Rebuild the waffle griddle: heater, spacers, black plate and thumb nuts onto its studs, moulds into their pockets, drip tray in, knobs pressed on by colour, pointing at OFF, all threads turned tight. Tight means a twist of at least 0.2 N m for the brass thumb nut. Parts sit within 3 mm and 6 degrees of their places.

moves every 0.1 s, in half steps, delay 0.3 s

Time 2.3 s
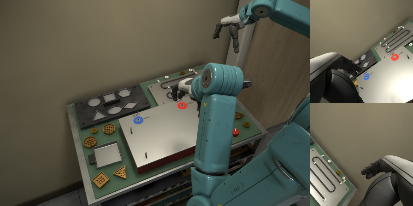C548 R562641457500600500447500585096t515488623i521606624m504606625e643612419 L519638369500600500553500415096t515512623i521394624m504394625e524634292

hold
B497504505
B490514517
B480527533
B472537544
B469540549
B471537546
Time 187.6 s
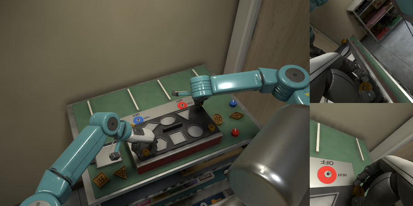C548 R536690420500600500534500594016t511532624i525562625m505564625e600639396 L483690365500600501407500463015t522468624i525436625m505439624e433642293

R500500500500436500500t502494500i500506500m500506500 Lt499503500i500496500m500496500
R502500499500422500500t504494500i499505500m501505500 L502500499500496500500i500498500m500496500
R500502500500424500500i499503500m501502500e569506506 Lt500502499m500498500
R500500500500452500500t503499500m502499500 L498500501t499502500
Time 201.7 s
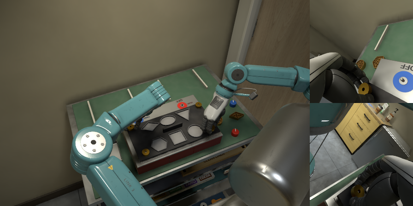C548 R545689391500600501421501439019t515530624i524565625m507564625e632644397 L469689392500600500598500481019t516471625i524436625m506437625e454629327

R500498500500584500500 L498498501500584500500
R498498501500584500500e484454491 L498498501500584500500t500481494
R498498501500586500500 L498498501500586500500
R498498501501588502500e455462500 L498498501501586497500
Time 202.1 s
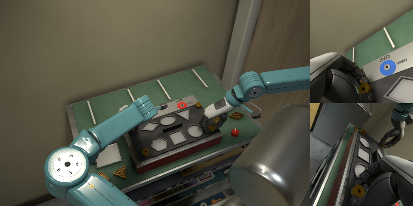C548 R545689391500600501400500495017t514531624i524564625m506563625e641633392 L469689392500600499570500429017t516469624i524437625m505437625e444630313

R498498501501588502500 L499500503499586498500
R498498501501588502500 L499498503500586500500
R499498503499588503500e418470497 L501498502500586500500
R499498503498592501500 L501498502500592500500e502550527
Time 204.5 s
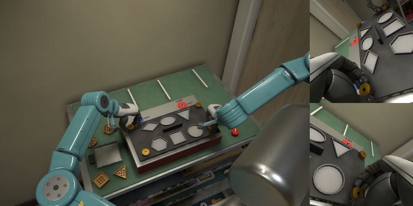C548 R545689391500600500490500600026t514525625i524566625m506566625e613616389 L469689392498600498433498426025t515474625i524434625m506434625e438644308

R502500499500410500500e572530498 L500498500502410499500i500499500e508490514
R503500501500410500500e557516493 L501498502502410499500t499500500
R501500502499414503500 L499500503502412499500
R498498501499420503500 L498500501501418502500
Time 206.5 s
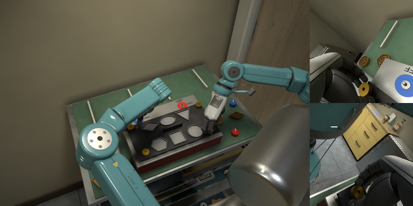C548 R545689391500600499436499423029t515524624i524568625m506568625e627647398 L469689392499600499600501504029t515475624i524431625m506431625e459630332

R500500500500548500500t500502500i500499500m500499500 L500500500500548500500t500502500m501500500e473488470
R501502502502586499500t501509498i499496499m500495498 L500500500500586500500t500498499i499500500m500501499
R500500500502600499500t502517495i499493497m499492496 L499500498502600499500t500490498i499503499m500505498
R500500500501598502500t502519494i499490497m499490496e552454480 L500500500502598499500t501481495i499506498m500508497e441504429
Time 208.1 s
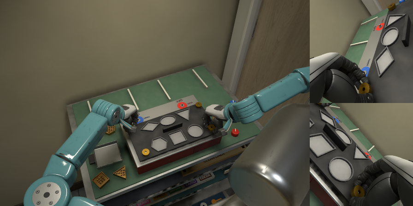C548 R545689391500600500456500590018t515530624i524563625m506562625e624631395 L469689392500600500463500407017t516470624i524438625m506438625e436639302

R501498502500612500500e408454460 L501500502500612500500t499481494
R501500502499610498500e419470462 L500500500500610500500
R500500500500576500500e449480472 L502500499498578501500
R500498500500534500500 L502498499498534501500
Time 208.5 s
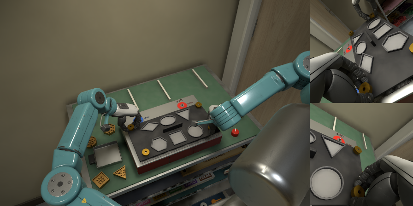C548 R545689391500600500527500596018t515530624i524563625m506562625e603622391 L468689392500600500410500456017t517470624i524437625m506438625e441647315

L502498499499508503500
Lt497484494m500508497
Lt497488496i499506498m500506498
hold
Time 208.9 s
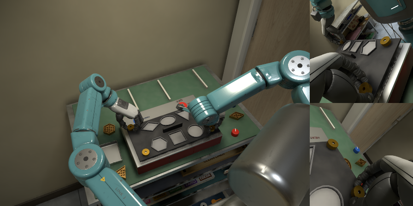C548 R545689391500600501573499568018t514530624i524562625m506562625e592617385 L468689392502600500400502508017t517469624i524437625m506438625e452648329

Lt498486496i499507498m500507497
Lt499483495i499508498m500508497
Lt499481494i498509497m500509496
Rt504520493 Lt499486496i499506498m500507497
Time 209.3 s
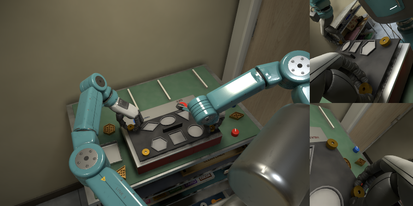C548 R545689391500600500573500568018t515530624i524562625m506562625e592617385 L469689392501600500400501509018t516470624i524437625m506437625e452647329

Lt499488496m500506497
hold
R501498502t501512497i499495499m500495498 Lt499492498i499503499m500504499
R501496502500496500500t500502500i500499500m500499500 L503500501501496502500t500498500i500501500m500501500
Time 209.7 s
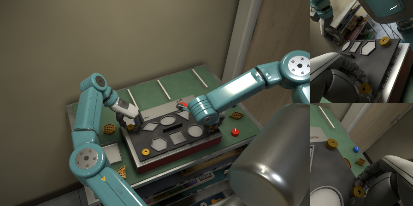C548 R545689391500600500573500568018t515530624i524562625m506562625e592617385 L469689392501600500400501509018t515470624i524437625m506437625e452647329

R501496502500476500500t499499500i500501500m500501500 L503500501499476503500t500501500i500499500m500499500
R501498502500436500500t499499500i500501500m500502500 L501500502499438503500t500501500i500498500m500498500
R501500502500404500500t499499500i500502500m500502500e564484510 L498500501501404502500t500501500i500497500m500498500e433494410
R502500499500392500500t500499500i500503500m500503500 L499500498502390499500t500502500i500497500m500497500
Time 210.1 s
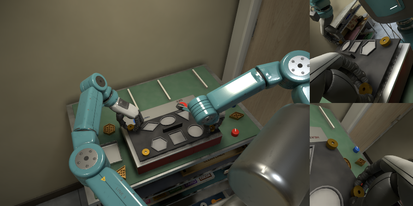C548 R545689391500600500573500569019t515529624i524563625m506562625e593617385 L469689392500600500400500507019t515471624i524437625m507437625e451647329

R502498499500392500500t499498500i500503500m500503500 L501500497501392497500t500503500i500497500m500497500
R500500500498398501500t500498499e598510516 L502500499502398499500t500502500i500498500m500496500e469476430
R500500500500404500500t500499499 L500500500502404499500
R502500499500408500500m500502500 L499498498504408499500i499499500
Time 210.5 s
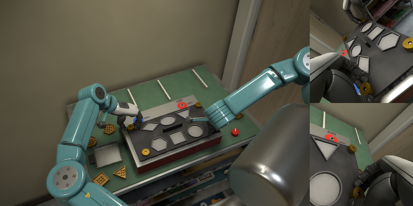C548 R545689391500600500522500598024t515526625i524565625m506565625e604615387 L468689393498600499413498450024t515473624i524434625m507435625e440646314

R502500499500410500500i500501500e589528504 L500500500501410497500e499468485
R500502500500412500500t500500501 L503500501501410497500
R500500500500412500500i500502500e564520495 L501500502502412499500e510490522
R503502501497414499500i500501500 L498500501502414499500
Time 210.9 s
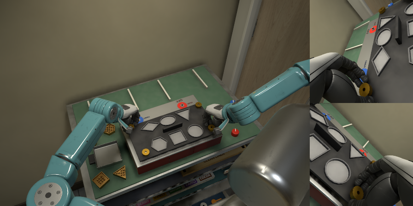C548 R545689391500600500452500588027t515525624i524567625m506567625e624619390 L469689392499600500466499406028t515475624i524432625m507431625e436641303

R501498502500418500500e533520498 L498500501500416500500
R498500501501420502500 L501498502500420500500
R498500501501422502500e508556516 L501498502500420500500
R498500501500416500500e495588527 L500500500500416500500
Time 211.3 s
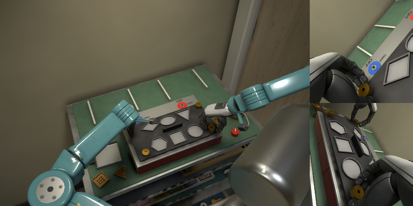C548 R545689391501600500413501549029t515525625i524568625m506569625e638623390 L469689392499600500521500402029t515475624i523431625m507431625e438638306

R503502501500406500500 L500502500500408500500e554476567
R503502501500398500500 L501502502500400500500
R499498498502392499500 L500498500500394500500e572478571
R497500497500416500500 L501500497500418500500e559474548
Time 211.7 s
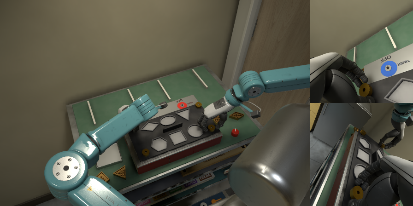C548 R545689391500600500401500486029t515525625i524569625m506569625e640635393 L469689392500600500577500437029t515475624i523431625m507431625e445635317

R497500499501460502500 L500498500501460502500
R502500499500490500500
hold
hold
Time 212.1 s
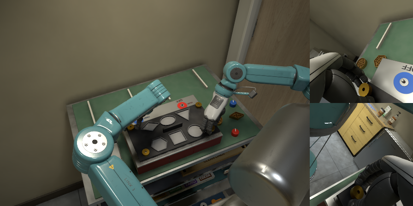C548 R545689391500600500433500426029t515525625i524569625m506569625e628644397 L469689392500600500600500500029t515475624i523431625m507431625e458630331

hold
hold
hold
R498502501
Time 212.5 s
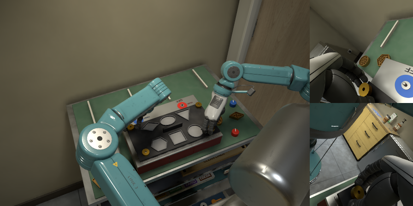C548 R545689391500600499437500423029t515525625i524569625m506569625e627644397 L469689392500600500600500505029t515475624i523431625m507431625e459629331

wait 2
Rt500502500m501499500 Lt500499500i500499500m500501500
R500500500503500501500t500506500i500496500m501495500 L500500500502500499500t500495500i500504500m500505500
R499500498 L498500501
R501500497500502500500t500506500i500495500m500495500 L498500501502502499500t500495500m500505500
R502500499500510500500t500501500i500495500m500496500 L500500500500512500500t500501500i500504500m500504500
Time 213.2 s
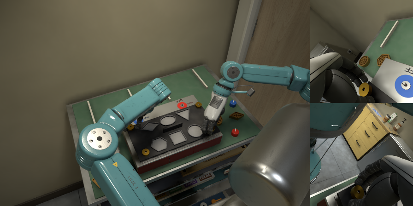C548 R545689391500600500437500423028t515526625i524568625m506568625e626644397 L469689392500600500600500505029t515475624i524431625m507431625e459629331

R500502500500548500500t501508497i499498499m499496498 L500500500500548500500t500499499i500499500m500501499
R500502500500586500500t502516495i499495498m499493497 L500500500500586500500t501491497i500502499m499504498e449492445
R500500500500600500500t503522492i498493497m499491495 L499500498500598500500t501482495i499505498m499507497
R500498500501594502500i499492497m500491496e547446478 L499500498500594500500t501478493i499509497m499509496
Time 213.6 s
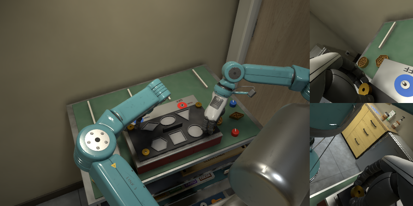C548 R545689391500600501431500427020t514528625i524564626m507564626e628644397 L469689393500600500600500497022t515473625i524436625m507436626e458629331

R500498500499588503500i499491497 L498500501500590500500t500480494i499508498m500510496
R499498498499586503500t502519494 L498498501500586500500e456512435
R497498499498586501500 L498498501500584500500
R497498499498586501500m499490496e471452492 L497500499500584500500
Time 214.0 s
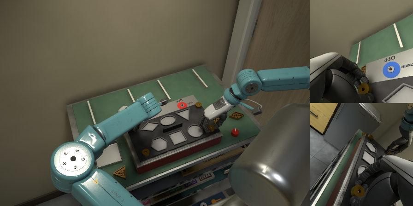C548 R545689391500600501401501487017t515531624i524564625m506563625e639637394 L469689392500600500576500435018t517470624i524437624m506436625e447629318

R498498501500588500500 L497500499502586499500t499481494
R498498501501590502500 L496500501502588499500
R498498501501590502500 L496500501500588500500
R498498501500588500500e418466499 L496500501500586500500
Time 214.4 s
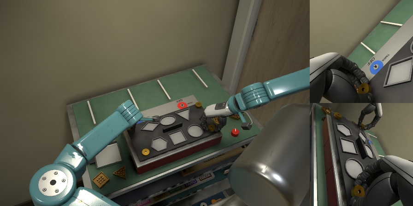C548 R545689391500600500412500547017t514531624i524563624m506563625e639627391 L469689392499600500524500403018t517469624i524437625m506436625e439633306

R499498503500592500500 L497500503500590500500
R499498503500596500500 L497500503499594498500e508552538
R499498503500600500500 L499500503497600499500
R499498503500606500500e404494485 L499500503499606498500
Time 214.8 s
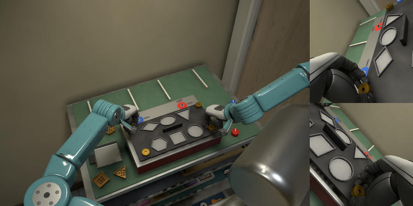C548 R545689390500600500450500586017t514531624i524563624m506563625e625621391 L469689392499600500469500405018t517470624i524437625m506436625e436639302

R499498503500610500500 L499500503500610500500t498482494
R501498502500612500500e421508483 L501500502500612500500
R501498502500592500500e442500482 L501500502497594499500
R501498502500550500500 L503498501497550499500
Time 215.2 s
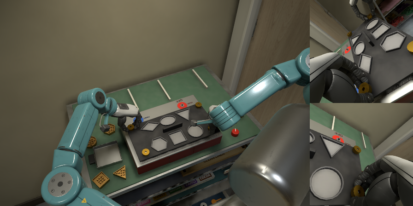C548 R545689390500600500529500596017t514530624i524563624m506563625e605618389 L468689392500600501409500458018t517469624i524437625m506436625e440647313

R501498502500516500500
Rt504521493i498492498
hold
Rt502512497i499496499m500495498 Lt499490497i499505499m500506498
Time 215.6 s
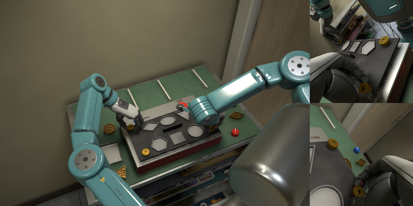C548 R545689391500600501573500568017t514530624i524563624m506563625e593618386 L468689392500600501400500509018t516469624i524436625m506436625e451648329

R501498504498496501500t500501500i500499500m500499500 L503500503498496501500t500499500i500501500m500501500
R501498504498472501500t500499500i500501500m500501500 L503500503498474501500t500501500i500499500m500499500
R501498504498432501500t500499500i500502500m500502500 L503500503498432501500t500501500i500498500m500498500e449496438
R501500502500402500500t500499500i500503500m500503500e566484511 L502500499500402500500t500501500i500497500m500497500
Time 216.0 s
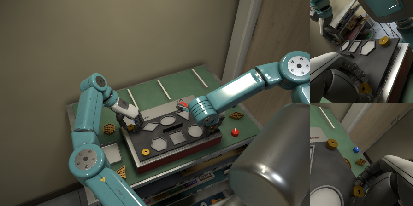C548 R545689391500600501573499568018t515530624i524563625m506563625e592618386 L468689392500600500400500509018t516470624i524437625m506436625e452648329

R502500499500390500500t499499499i501503500m500503500 L501500497502390499500t500501500i500497500m500496500
R504500499500390500500t498499499m500503500 L502500499502392499500t500501499
R502500499500398500500i500500499e597506514 L503498501502398499500i500499500e471474434
R500500500500404500500i500499500 L502498499501404497500
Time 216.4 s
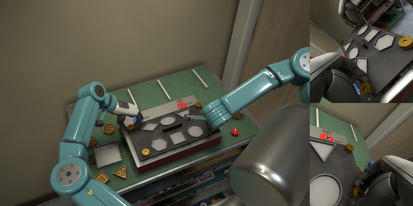C548 R545689391500600500530500596024t515526625i524565625m506565625e600616387 L469689393499600499409499458024t516473625i524434625m506434625e443647319

R499500498498408501500t500499500i499500500m500501500 L502498499501408497500
R502502499498410501500i500501500e591532504 L500500500502410499500e502466489
R501500502500412500500t501499500i500502500 L501500502502412499500t500501501e507476506
R500500500500412500500t501500500e564522495 L500498500502412499500
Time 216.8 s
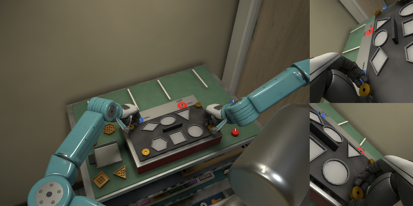C548 R545689391500600501466500594026t514525624i524566624m506567625e620618390 L469689392499600499453499412027t515474624i524432625m506432625e436642304

R500502500500414500500i500502501m500501500e549516494 L498500501500412500500
R501500502501418502500 L499498503500416500500i500499500e525488548
R501498502501422502500 L501500502500420500500
R498500501500422500500e505566519 L501502502500420500500
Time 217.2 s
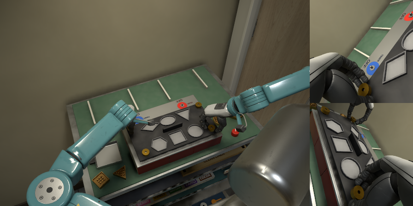C548 R545689391501600500412501548028t515525624i524568625m506568625e636623390 L469689392500600500523500403028t515475624i524432625m506431625e437637304

R498500501500414500500e494592528 L501500502502416499500
R503502501500406500500 L500500500500408500500e554480567
R502502499500398500500 L500502500500400500500
R499500498502392499500 L500498500501394502500e573474568
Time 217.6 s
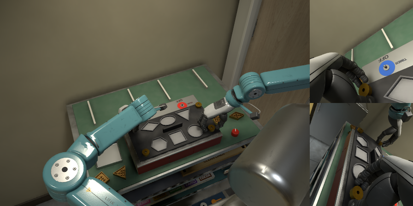C548 R545689391500600500400500492029t515525624i524569625m506569625e640631392 L469689393500600499573500432028t515475625i524432625m506431625e443635315

R499500498500420500500 L502500499500422500500e560476550
R499498498501464502500 L500496500501464502500
hold
hold
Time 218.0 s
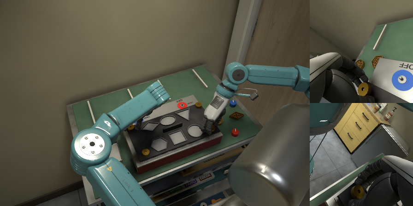C548 R545689391500600500431500428029t515525624i524569625m506569625e631644397 L469689393500600500600500497028t515475625i524431625m506431625e455631329

R500502500501500497500i500498500m500499500 Lt500498500m500501500
R498504501t500504500i500495500m500495500 L497502499t500494500i500504500m500505500
R498502501499502498500i500494500 L497502499500502500500
R500502500500512500500t500504500i500494500m500495500 L497502499500512500500t500495500i500504500m500505500
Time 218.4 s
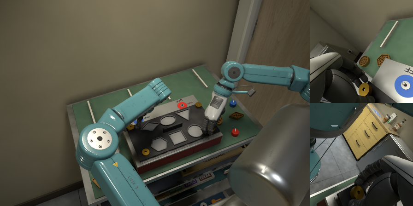C548 R545689391499600500436499423029t515525624i524569625m506569625e627645398 L469689392500600500600500505028t515475625i524431625m506431625e459629332

R501500502502548499500t500504500m500496500 L500500500500548500500t499500500i500505500m500504500
R501500502502586499500t501502499i499498499m500499499 L500500500499586498500t500492498i499502500m500503499e448488443
R500500500500598500500t501508498i498495498m500496498 L500500500499598498500t501484495i499505498m500506497
R500500500501596502500t502515496i498491497m500493497e547448478 L500500500500594500500t501479493i498506497m499508496
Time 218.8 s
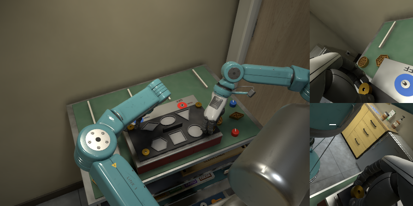C548 R545689391500600500434500425021t515528624i524564626m506564625e627645398 L469689392500600500600500501021t516472625i524435625m506436626e458629331

R500498500501590502500t502519494i498489496m500491496 L498500501502590499500t501479493i499508497m499509496
R500498500501586502500m500492497 L498500501502586499500
R498500501501584502500t502519494i498488497m500491497e495448487 L498500501500584500500t500480493e463516443
R498498501500586500500t503518494i498489497 L498498501500586500500
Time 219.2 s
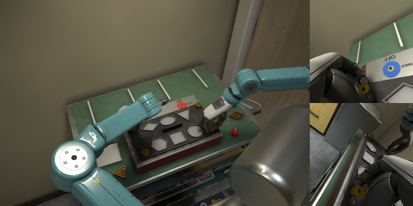C548 R545690391502600501401502487018t515530624i524563625m506563625e639638394 L469689392500600499576500435018t516469624i524437625m506437625e447629318

R499498503500588500500e458458497 L499498503501588497500
R499500503501590502500 L499500503501588497500
R501498502501590502500 L499498503500588500500
R498498501501588502500e420468498 L499498503500586500500
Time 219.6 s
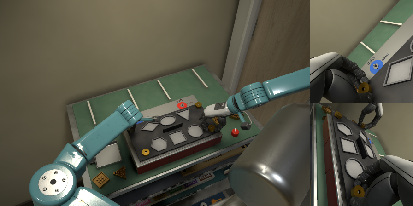C548 R545690391502600500412501547017t514530624i524562625m506563625e638627391 L469689392499600499523499403017t516469624i524437625m505437625e439632306

R498500501500590500500 L499498503502590499500e498548518
R499500503500596500500t503517495i498491497m499493497 L499498503502594499500
R499500503500602500500t503520494i498490497m499492497 L499500503500600500500
R501500502500606500500e404496485 L501500504498606501500
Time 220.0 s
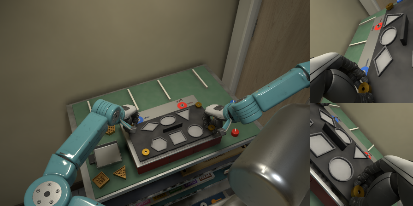C548 R545690391501600500457500590017t515530624i524562625m506562625e624621391 L469689392500600499461499408017t516469624i524437625m505437625e436638302

R501500502500610500500 L501500504498612501500
R501500502502612499500e421508483 L501500502500614500500t499481493
R500500500500592500500e439500480 L503498501499594498500
R500500500500550500500 L504498500497550499500
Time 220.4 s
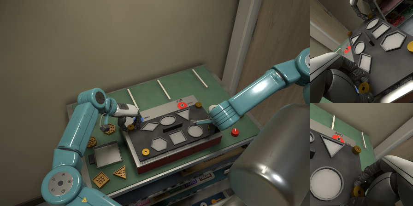C548 R545690391501600500529500596017t515529624i524562625m505562625e605618389 L468689392499600500409499457017t517469624i524436625m505437625e440647313

L504498500498516501500
Rt503516495i498492497m500494497
Rt503515495i498493497
Rt502508498i499496499m500497499 L504498500499498503500t499490497i499505499m500505498
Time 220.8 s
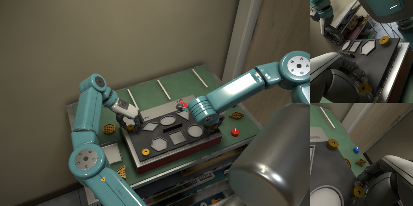C548 R545690391501600501573499568017t514530624i524561625m505562625e592618386 L468689392501600500400501509017t516469624i524436625m505437625e452648329

R501498502498496501500t500501500i500499500m500499500 L506498500497496503500t500499500i500501500m500501500
R501498502499474503500t500499500i500501500m500501500 L504498500497474503500t500501500i500499500m500499500
R501500502499434503500t500499500i500501500m500501500 L504498500499434503500t500501500i500498500m500498500
R500500500500402500500t500499500i500502500m500502500 L502498499501402502500t500500499i500497500m500497500e431496409
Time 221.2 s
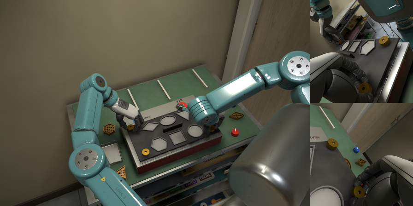C548 R545690391501600500573499568018t514529624i524562625m505562625e592618386 L468689392500600500400500508018t516470624i524436625m505437625e452647329

R502500499500390500500t500499500i500503500m500503500e582490514 L502498499502390499500t500501499i500497500m500496500
R502500499500392500500t500497500i500506500m500505500 L502500499501390497500
R502498499500398500500m501504500 L502500499502398499500t501501500i500499500
R502500499500404500500t500497500i500503500e597518512 L502500499502404499500e482470453
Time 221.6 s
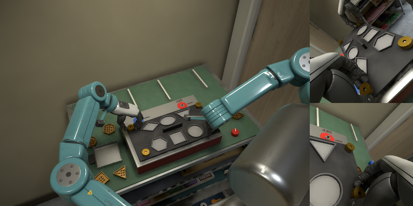C548 R545689391500600500529500596023t515526625i524564626m505564625e600617388 L469689393498600499409498458023t516473624i524434625m506435625e443647319

R501500502500410500500t501500500 L502498499502408499500
R500500500500412500500 L502498499502410499500t500501500m500499500
R500500500498412501500e581528499 L500500500502412499500t499501500
R502500499498412501500t500501500e566520494 L501500502502412499500i500499500m501499500e512490525
